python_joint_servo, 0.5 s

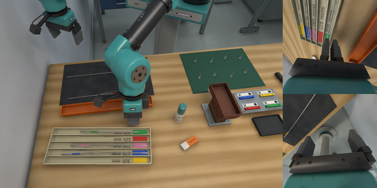R joints -7 43 91 -26 52 24, 688 -225 131, 0 0 -100, 0 -100 0, 94. L joints -11 71 52 -39 51 -35, 883 132 53, 29 13 -95, -87 -38 -32, 8. Camera 1127 255 605, -52 -21 -83, -37 93 0
right.servo_j([-0.131, 0.749, 1.584, -0.446, 0.907, 0.426])
right.gripper.move(0.094)
left.servo_j([-0.196, 1.234, 0.906, -0.685, 0.896, -0.603])
left.gripper.move(0.008)

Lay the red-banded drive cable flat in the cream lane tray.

left.servo_j([-0.281, 1.135, 1.106, -0.481, 0.982, -0.553])
left.gripper.move(0.029)
